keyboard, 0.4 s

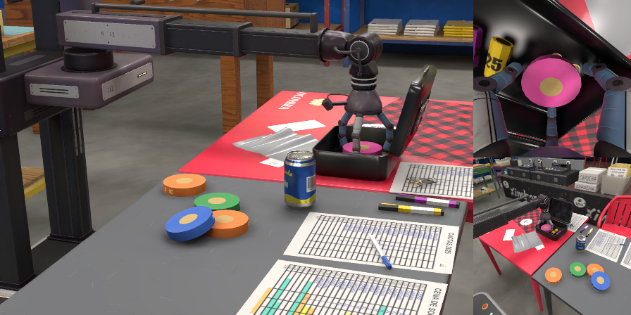R 292 598 1847, 0 100 0, 37 0 93, 105, tips 0 -61 147, 53 30 147, -53 30 147. Camera 1354, -1 32 95, 100 3 0

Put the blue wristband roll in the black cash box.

> r26
